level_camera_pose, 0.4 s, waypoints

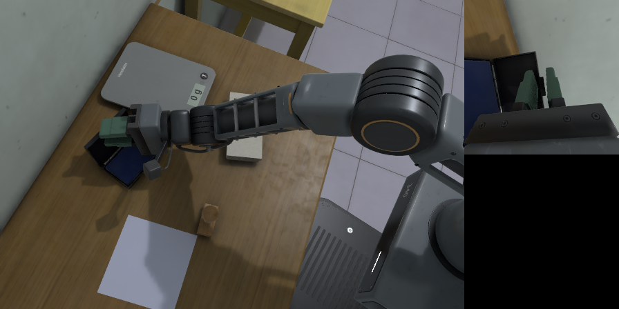R -141 648 313, -98 19 -4, -19 -97 14, 17. Camera 733, 13 91 40, 99 -14 0
R465662328402519496481403514017

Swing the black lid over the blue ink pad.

R464661329413548487451420534017
